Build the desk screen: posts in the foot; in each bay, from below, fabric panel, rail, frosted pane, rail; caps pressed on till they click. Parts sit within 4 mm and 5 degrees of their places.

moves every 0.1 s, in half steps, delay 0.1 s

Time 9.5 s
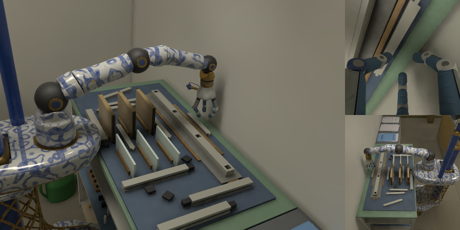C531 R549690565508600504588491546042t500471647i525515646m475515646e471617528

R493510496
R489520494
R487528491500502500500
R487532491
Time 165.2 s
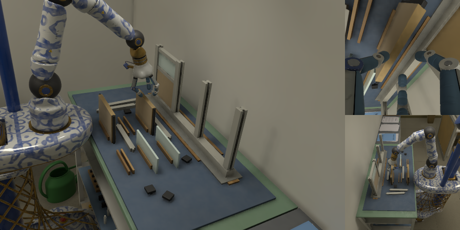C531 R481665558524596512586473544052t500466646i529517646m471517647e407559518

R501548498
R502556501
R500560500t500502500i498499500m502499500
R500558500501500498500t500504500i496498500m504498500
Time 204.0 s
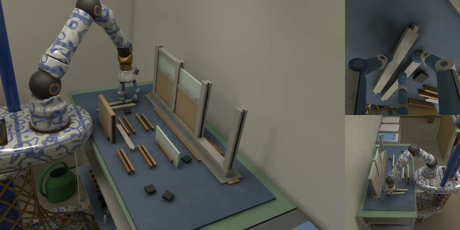C531 R454698600508599486550484415038t500473647i523514647m476514646e421579558

R500516500t500501500i495497500m504498500
Ri500499500m504498500
R500502500m504497500
Rm504497500
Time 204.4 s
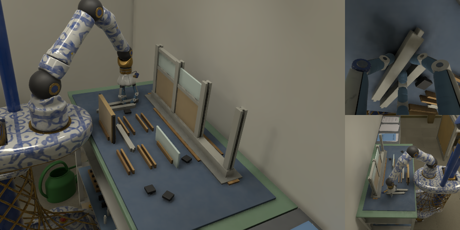C531 R453702600508599486550484415031t500475647i519512647m480512647e422581560

Rm504497500
Rm505496500
R500500500m505496500
Rm506495499
Rm507495499
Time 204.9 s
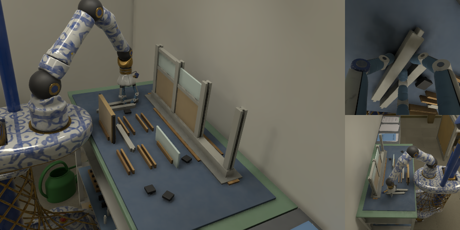C531 R453703600508599486550484415029t500475647i520512647m484511648e422581560

Rm507494499
Rm507494499
Rm508493498
Rm509493498
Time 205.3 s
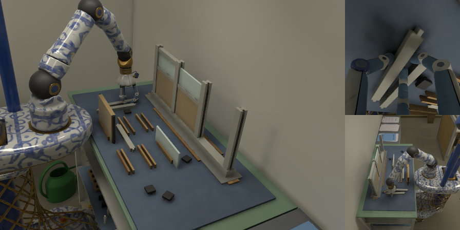C531 R453702600508599486550484415027t500475647i520511647m488509649e421581560

Rt500509497i490495496m513490492
Rt500522490i475486485m526482478
Rt500532482i465480473m535476463
Rt500534479m531476465
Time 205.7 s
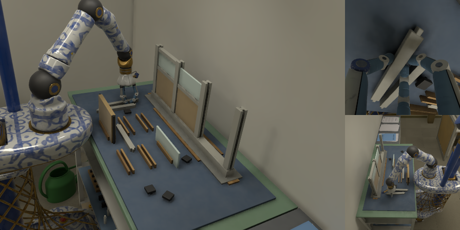C531 R453703600508599486550484415017t500475647i513508644m496508646e422581560

Rt500535479i473483477m527476471
Rt500533480m528476468
R500498500t500532481
R500488500
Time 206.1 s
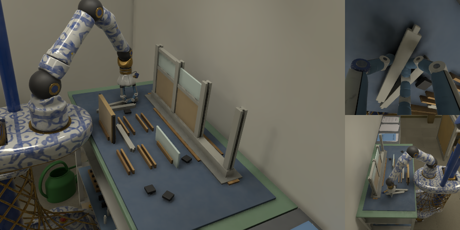C531 R453703600508599486550484415013t500477646i510508642m500508644e421582560

R501474498
R503458495500498500500
R505442491500494500500
R509424480499486502500
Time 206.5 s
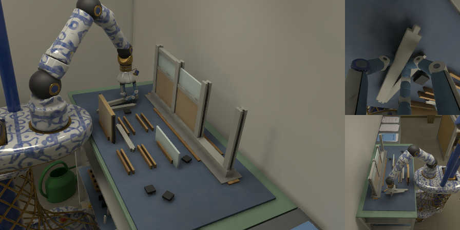C531 R454697600508599487550484415013t500477646i510508642m500508644e420579557

R515414467499480502500
R524412456500472500500
R531414446500466500500
R536416442499464502500
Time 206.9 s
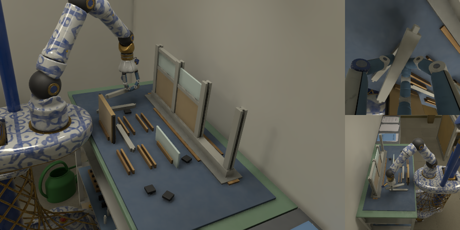C531 R457679593510599489563485424013t500477646i510508642m500508644e416569545

R543416441499460502500
R548418444500460500500
R553418447500460500500
R558420452499462502500
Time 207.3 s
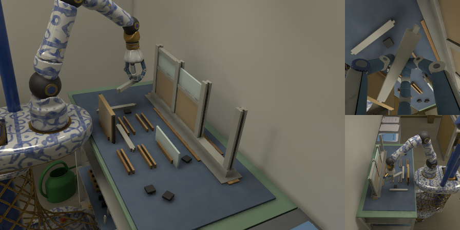C531 R466661581512599493583486445013t500477646i510508642m500508644e411562531

R565422455499462502500
R571424461499462502500
R573426464499464502500t500532482m528475467
R576430468500464500500
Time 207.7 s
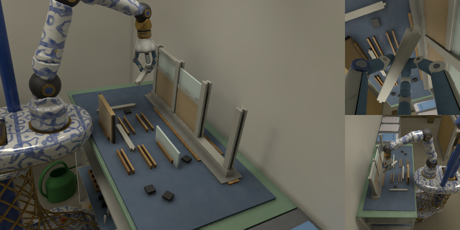C531 R480643571512599497595487472013t500477646i510508642m500508644e411561524

R581434471500466500500
R587442474499466502500m528476468
R592452477500464500500
R595466479500464500500
